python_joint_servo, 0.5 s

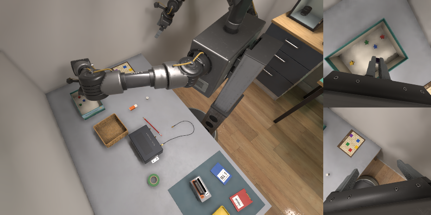R joints 129 8 -124 120 -44 -6 -18, 513 -38 272, 41 21 -89, 58 -81 8, 110. L joints 95 59 -119 81 -55 -8 -36, 573 557 77, 27 15 -95, 51 -86 1, 10. Torso joints 733. Base. Camera -151 707 969, 30 -39 -87, -74 -67 4
right.servo_j([2.252, 0.133, -2.164, 2.090, -0.766, -0.108, -0.319])
right.gripper.move(0.110)
left.servo_j([1.663, 1.023, -2.086, 1.418, -0.959, -0.136, -0.630])
left.gripper.move(0.010)
torso.move(0.733)
base.move(0.000, 0.000, 0.000)

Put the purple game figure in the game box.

left.servo_j([1.533, 0.991, -2.084, 1.354, -0.837, -0.159, -0.643])
left.gripper.move(0.007)
